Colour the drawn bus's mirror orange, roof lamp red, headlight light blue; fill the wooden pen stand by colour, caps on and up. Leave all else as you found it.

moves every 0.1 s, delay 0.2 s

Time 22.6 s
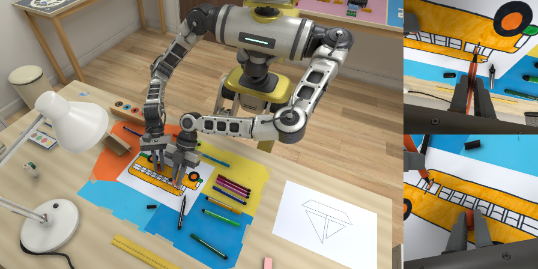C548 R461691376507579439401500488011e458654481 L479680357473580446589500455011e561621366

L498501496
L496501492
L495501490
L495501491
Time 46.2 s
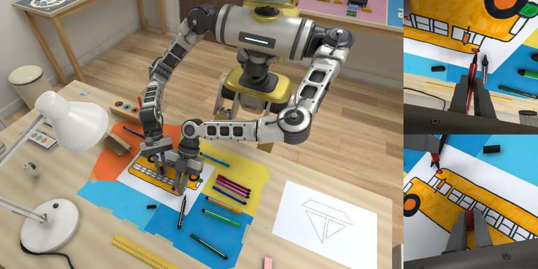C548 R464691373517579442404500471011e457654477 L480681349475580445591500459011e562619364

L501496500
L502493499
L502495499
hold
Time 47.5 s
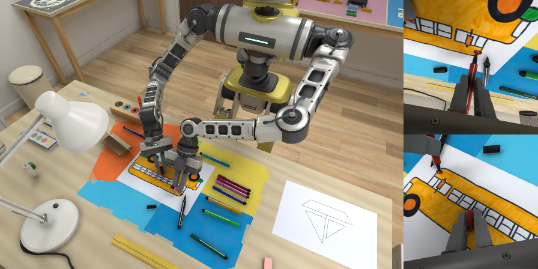C548 R464691373517579442404500471011e457654477 L480681350475580445591500459011e562619365

hold
hold
L499503500
L497503501
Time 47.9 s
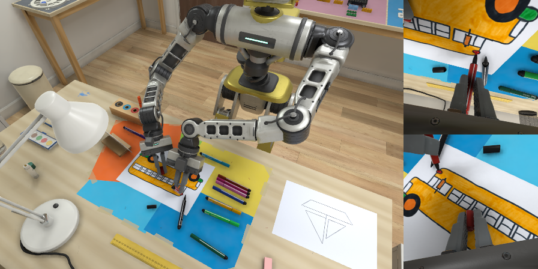C548 R464691373517579442404499471011e457654477 L481681349475580445591500459011e562619364

L498501501
L499499500
L500496498
L501493496
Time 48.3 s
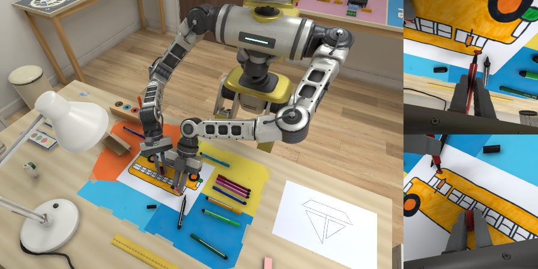C548 R464691373517579442404500471011e457654477 L480681350475580445591500459011e562618364

hold
hold
hold
R501504501 L500498500
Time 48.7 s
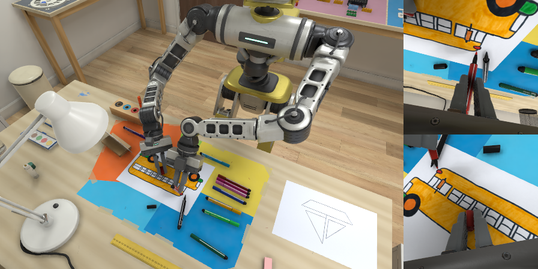C548 R464691373517579442404500471011e457654477 L480679349475580445591500459011e562617364

R501501500 L500496500
R501492499500500500500 L501492499501499501500e503500498
R503482497498498501500e499500496 L503489498503498502500
R509475491496493504500 L511491496508495506500
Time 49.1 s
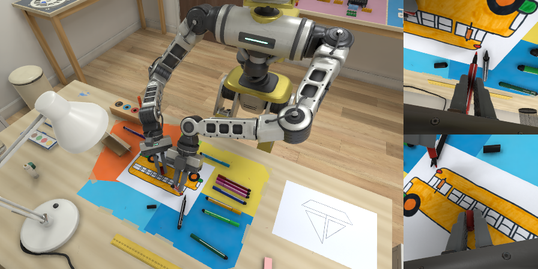C548 R465689372517580442404499471011e456654476 L481676349475580446591501460011e563617363

R518476485494487506500 L519494493514492510500
R526479479490481509500 L527497489520488515500
R532483475488477512500 L532499488524485518500
R534484474487476513500 L534500488526484519500
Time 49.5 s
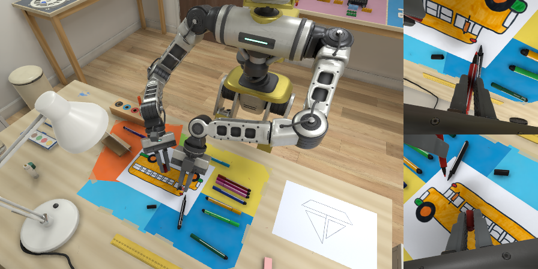C548 R472680367521576438411488455011e455653471 L488674346469586459594521472011e576618357

R534484474487476512500 L533499487526484519500
R534484474488475512500 L533498486526483519500
R534484474488475513500 L533498486526483519500
R534485475487476513500 L533498487526484520500
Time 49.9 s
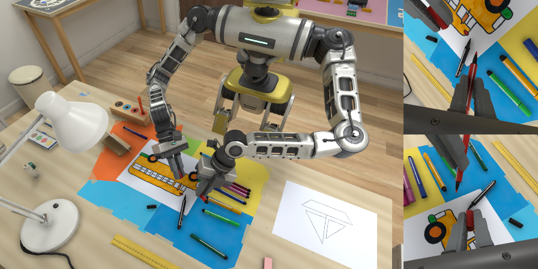C548 R488672354532568434442459430011e456652460 L504673339449585486584553515011e601623354

R534485475487476512500 L533497487526484520500
R534484475488475512500e508492468 L533496485526484519500
R534484475487475513500 L533496484526484519500
R534485476487475513500 L534495484526484520500
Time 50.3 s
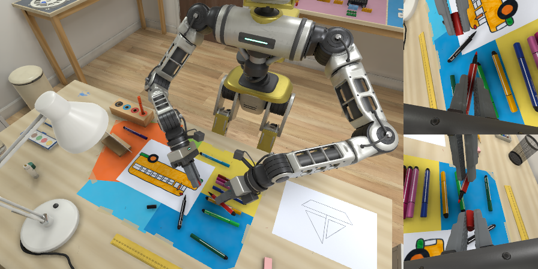C548 R501666344542564435474440424011e458649447 L517671334430572500562560551011e623627359

R534485477488476512500 L533494484526484520500
R532486477488477512500 L531494485525485519500
R530488479489479511500 L527493486523486517500
R522492485492485508500 L517493491517490512500
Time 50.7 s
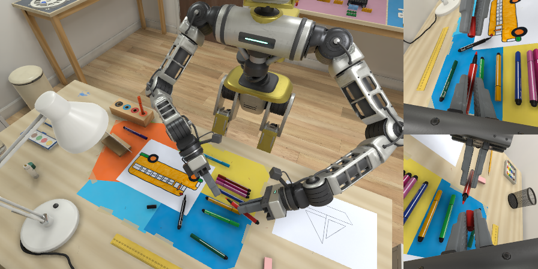C548 R516660334553561441513426434011e462643432 L531669327412548504530547583011e636631368

R514495491495491505500 L507494496510494507500
R506498496497496502500 L500496500505497504500
R502500498 L498497501
R500501500500500500500
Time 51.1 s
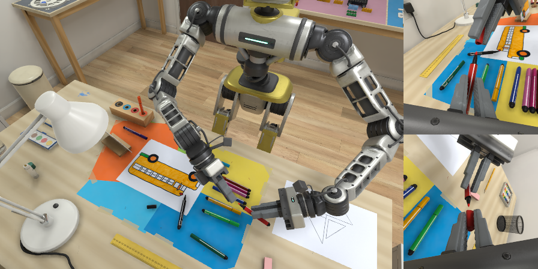C548 R523657329557561445529422444011e466639425 L536666324407535501514534593011e639633372

hold
hold
hold
hold
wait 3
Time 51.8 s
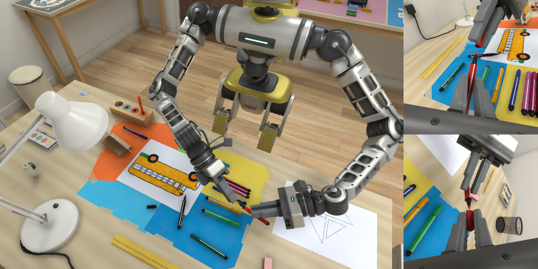C548 R523658329557561445529422444011e466639425 L535666324407536502515534593011e639634372

L498498501
L497497502500501500500
L495496502
L493496502500501501500
L492495503
L493495503
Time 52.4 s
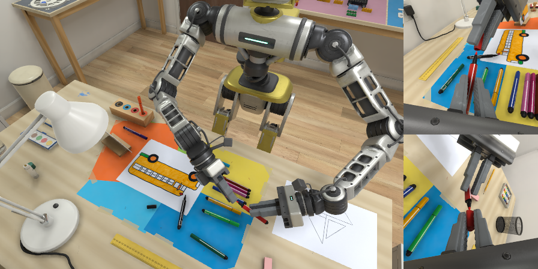C548 R522658329557561445529422444011e466639425 L534665325407535503516534593011e638633371

L495495502
L496497502
hold
hold
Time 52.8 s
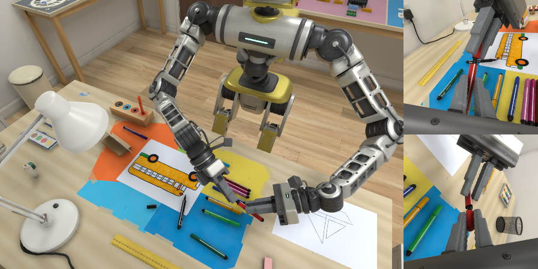C548 R523658329557561445529422444011e466639425 L531663326406535503516535593011e637633370

L500500500
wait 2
L499499500
R501500500 L497498501
R502501500 L495496502
R504502500501499500500 L494495503500500501500
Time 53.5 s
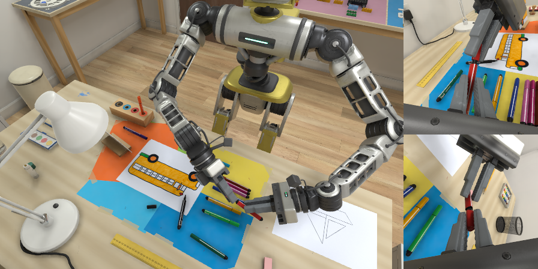C548 R523658329557561445529422444011e466639425 L530662327406535503516534593011e637633370

R506504500 L493494503500501502500
R509505500501499499500 L491493504
R511507500 L489492505500502503500
R512507500501498499500 L488491506
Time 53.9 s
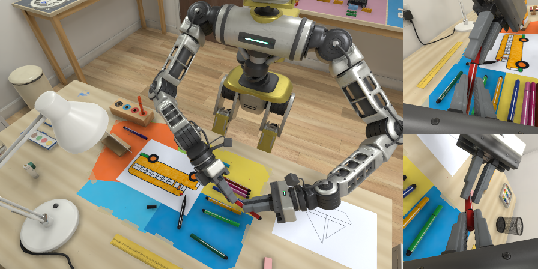C548 R523658329557561445529423444011e466639425 L529662327406535502515534593011e637633370

L488490506501502504500
L488490506
R510506501 L490492505
R507505501500499499500 L493494504500501504500
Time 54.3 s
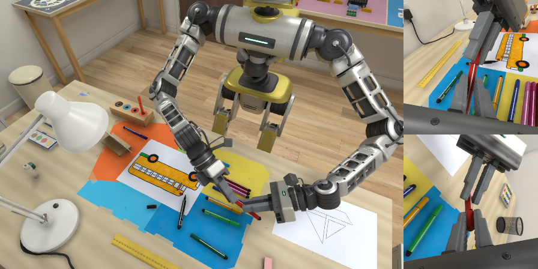C548 R523658329557561445529423444011e466639425 L529662327407536502516534593011e637632369

R504503500 L496496502500500502500
R501501500500500500500 L499498501500500501500
R499500500 L501499500
R498500500 L502501499500500501500
